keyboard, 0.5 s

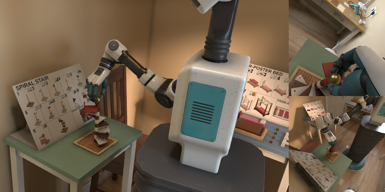R -136 640 1306, 0 100 -1, -57 0 -82, 19, tips 15 29 124, 24 63 125, 6 64 125, -10 40 65, -21 39 58. Base. Camera 872, 4 42 91, 99 -10 0

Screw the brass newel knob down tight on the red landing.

> d1 f1 e33 x16 index 0 -1 0 middle 0 -1 1 ring 0 0 -5 little 0 0 -3
